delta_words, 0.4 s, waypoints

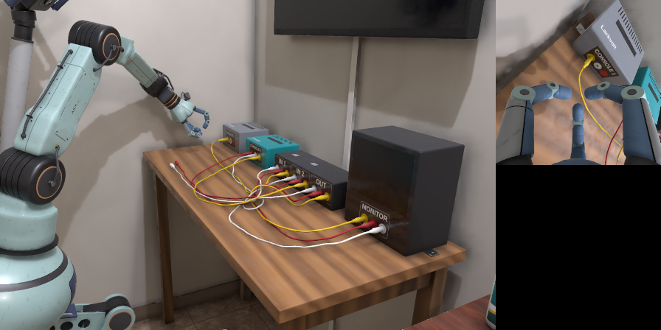R -167 359 1487, 61 73 29, 62 -22 -76, 23, tips 0 -20 132, 16 9 132, -17 10 133. Base. Camera 436, 0 31 95, 100 -1 0

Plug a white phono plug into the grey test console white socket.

R left 27 up 3 near 55 tipnear 7 ccw 24 tipleft 6t500501501i500500500m500500500 B500500500
